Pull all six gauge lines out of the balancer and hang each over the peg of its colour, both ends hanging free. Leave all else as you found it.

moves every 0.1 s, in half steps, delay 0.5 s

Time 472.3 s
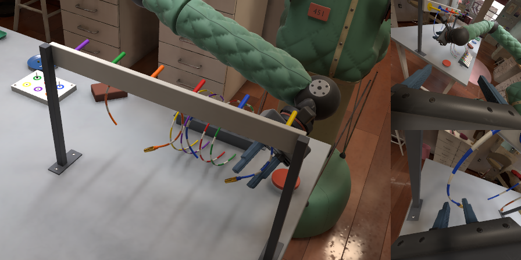C539 R531645396435547441427441534030e479599518 L627619418409537522516482597110e748682467

R490452581504470483500
R480460589504466482500
R476466595503466480500
R473474593505466479500e424514616
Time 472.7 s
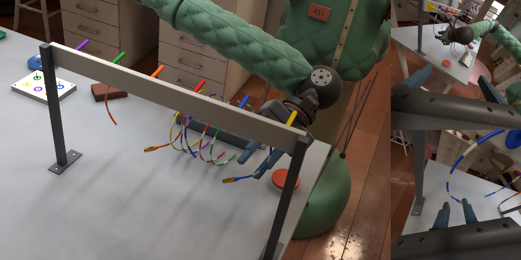C539 R534641401438549439424443531030e477598520 L627619418409536522516482597110e748682467

R471480594506466481500e429516623
R470484597504466482500e433524630
R470490601506466481500
R470496601505466479500
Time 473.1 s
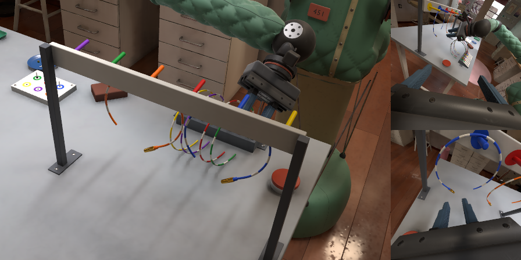C539 R532632418459557429413452511030e462595538 L627619418409537521516482597110e748682467

R471504599505466479500
R472518596503466480500e468538632
R475530593504466482500
R480546584506464481500
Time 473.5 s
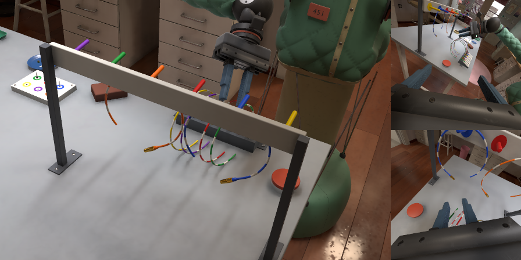C539 R526629438485564424407464488030e446598564 L627619418409536522516482597110e748682467

R489564573505464479500
R499582554505466479500
R509590535504468482500
R516586513504470483500e499540498
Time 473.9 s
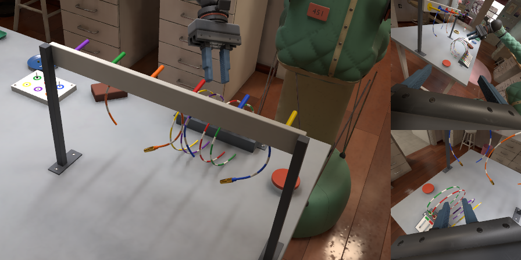C539 R520631458513566426409478464030e436605594 L627619418409537522516482597110e748682467

R521578499503474486500e498532477 L503498501
R524556489503484490500
R523540487502492495500
R518520487
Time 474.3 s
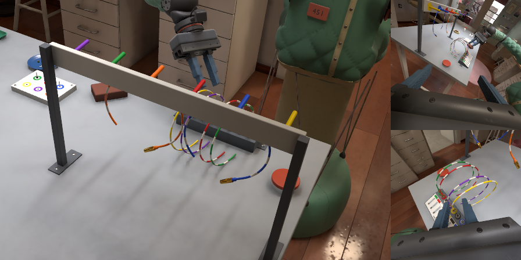C539 R519646472540565435419492442030e434615616 L627619418409537522516482597110e748683467

R512510491
hold
L499496503
hold
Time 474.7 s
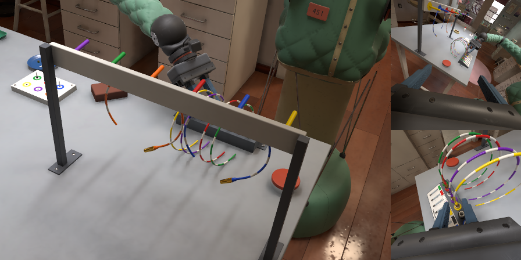C539 R523661471555562444428500430030e433622614 L627619418410537522516482597110e748682467

hold
R501498502500500500470 L501498502
hold
hold
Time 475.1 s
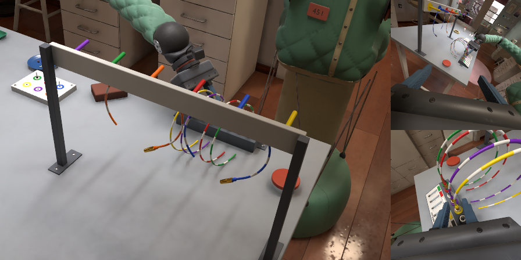C539 R525663469556562444429500430030e434623611 L627619418409537522516482597110e748682467

hold
R503496503
R503494503
R503490503
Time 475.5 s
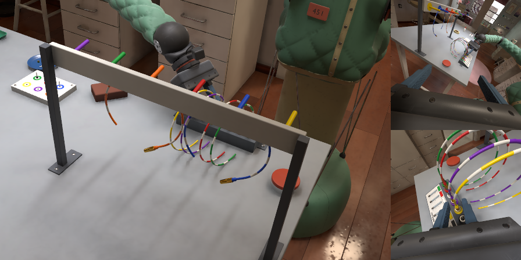C539 R525663469556562444429500430018e434623610 L627619418409537522516482597110e748682467

R503480503
R501466504
R500448504499506503500
R496432501498512507500
R494412496496520512500e501458491
R496402489496528517500e501450480
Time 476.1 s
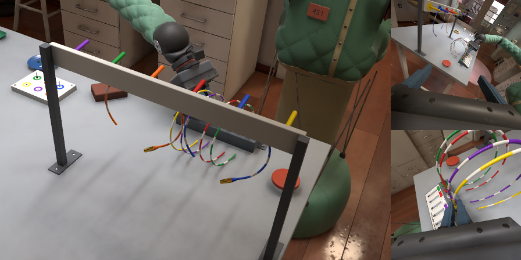C539 R524663469555562444429500430007e434623610 L627619418410537522516482597110e748682467

R504396477496532518500e505446456
R514402465496532518500e510442430 L503498501
R527412447494534519500
R536428435494534519500
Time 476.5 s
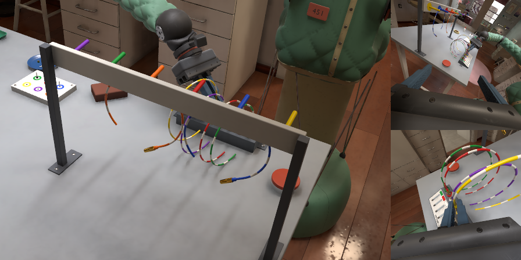C539 R524654469552563442426498433008e434619611 L627619418409537522516482597110e748682467

R544446424496534518500
R551462419496532518500e547446352
R553478414494532519500e560448347
R553490414494532519500e568456351
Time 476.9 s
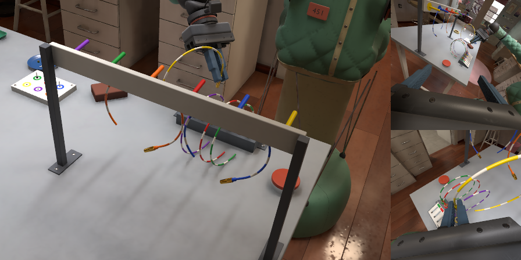C539 R525633464530566431414487450008e435608604 L627619418409537522516482597110e748682467

R553498414494534519500e578466349
R554506416494534519500e586470354
R555514413494534519500e599476354
R553520414496532518500e606484362
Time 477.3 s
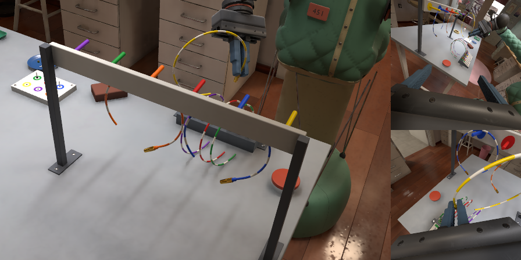C539 R533622449504566425408474472008e442595578 L627619418410537522516482597110e748682467

R551522415496532518500e613492368
R550524417494532519500e618498377
R546526423496532518500
R540526430497530516500
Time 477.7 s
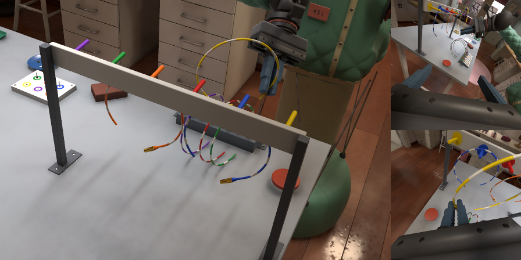C539 R545621430477562425408461496008e457586548 L627619418409537522516482597110e748682467

R529522446496522512500
R517514466497514510500
R503506486
L498496505
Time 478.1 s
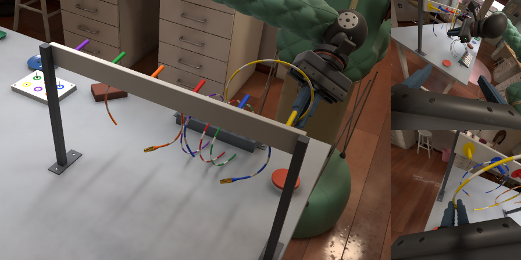C539 R556625411451554432416449519008e480581522 L627619418409537522516482597110e748682467

R499498503
L499496503
hold
hold
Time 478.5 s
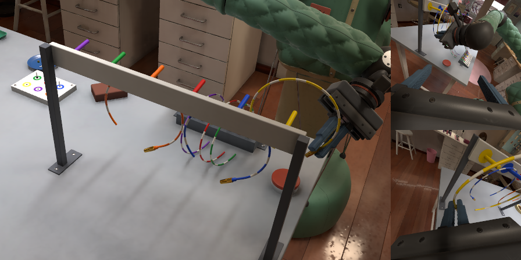C539 R563630399435547440426442534008e498583508 L627619418409537522516482597110e748682467

R499498503
hold
R494498496
R491500486
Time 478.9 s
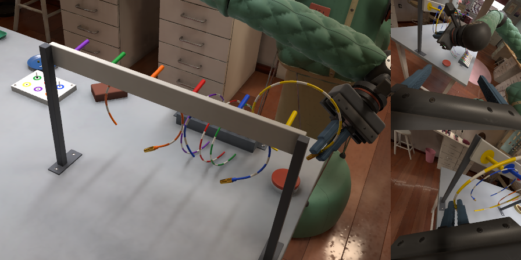C539 R563630398435547440426442534008e499583507 L627619418409537521516482597110e748682467

R483504472
R477506462
R472512459500500500500
R471520464
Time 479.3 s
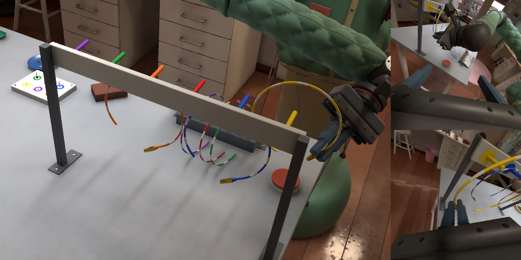C539 R563630398435547440426442534008e499583507 L627619418409537522516482597110e748682467

R472530476500500500500
R473536491
R474540499
R478538504
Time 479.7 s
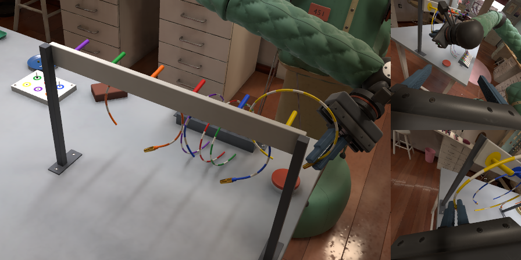C539 R560631392435547441426442534008e500585506 L627619418409537522516482597110e748682467

R484528504
R490516502500500500522e504514494
R494506502
hold
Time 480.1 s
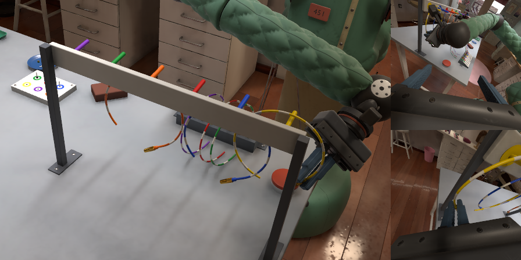C539 R554638386435548441426441534008e499589505 L627619418409537522516482597110e748682467

hold
hold
R499498503
hold
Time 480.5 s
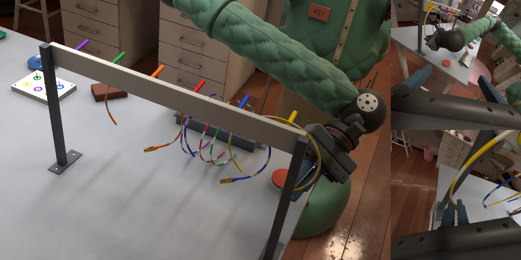C539 R550645386435548441426442534008e497592505 L627619418409537522516482597110e748682467

hold
hold
hold
R505492509
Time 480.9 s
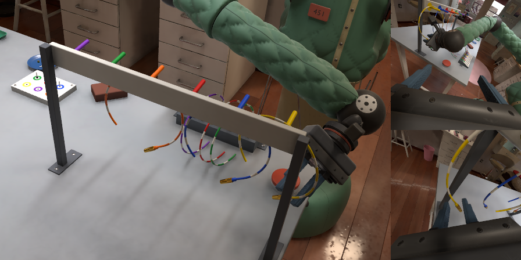C539 R550645386435548441426441534030e497592505 L627619418409537522516482597110e748682467

R511484519
R514474537501496497500
R512466555500492496500
R498464574502490493500
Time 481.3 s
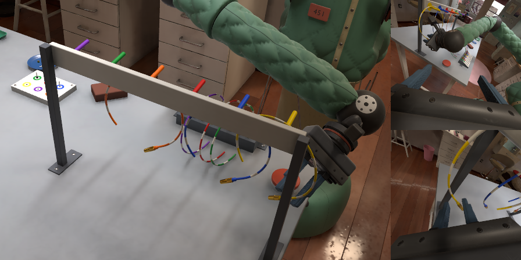C539 R550645386435548441426441534030e497592505 L627619418409537522516482597110e748682467

R484464587503486490500
R471466592503482490500
R463468595502480489500e417490580
R459474595504480488500
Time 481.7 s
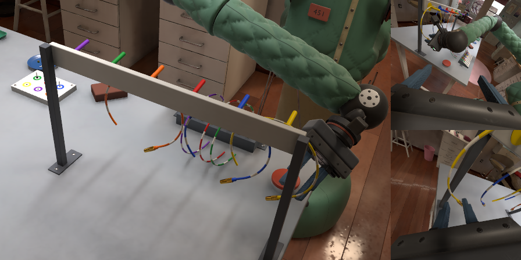C539 R552643390436548440426442533030e496591507 L627619418409536522516482597110e748682467

R459476595503478486500
R456482593503474486500
R454484594504472483500e414522618
R456490593504470483500e419528625
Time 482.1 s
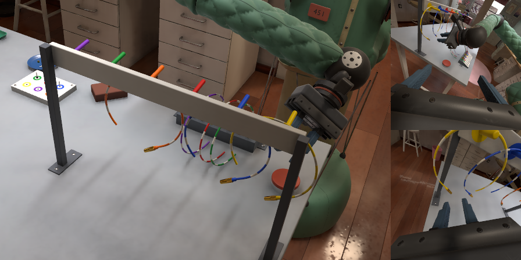C539 R550636407445552435420446524030e481587519 L627619418409537522516482597110e748682467

R456494593504468482500e424534633
R457500591506468481500e431542635
R459506590506468481500e439544638
R463516584506466481500e450548634
